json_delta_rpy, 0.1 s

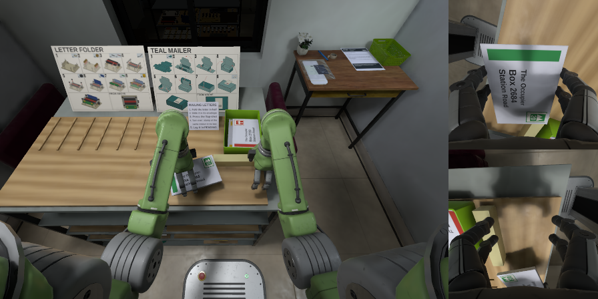R 435 -119 97, 2 6 -100, -100 0 -2, 96, tips 18 -57 147, 18 56 147, -18 56 147, -18 -56 147. L 423 139 92, -5 3 -100, 94 34 -4, 115, tips 18 66 147, 18 -65 147, -18 -65 147, -18 65 147. Base. Head 0 55. Camera 103 0 714, 57 0 -82, 0 -100 0

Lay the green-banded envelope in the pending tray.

{"right": {"position": {"x": 4.7, "y": -21.0, "z": 2.1}, "rotation": {"roll": -0.7, "pitch": -0.8, "yaw": 0.0}, "grip": 0.99, "thumb": {"thumb_x": 0.0, "thumb_y": -3.2, "thumb_z": 0.1}, "index": {"index_x": 0.0, "index_y": 4.3, "index_z": 0.0}, "middle": {"middle_x": 0.0, "middle_y": 4.0, "middle_z": -0.3}, "ring": {"ring_x": 0.0, "ring_y": -4.3, "ring_z": 0.0}}, "left": {"position": {"x": 15.2, "y": -16.3, "z": 3.1}, "rotation": {"roll": -0.4, "pitch": 0.4, "yaw": 4.4}, "grip": 0.79}}
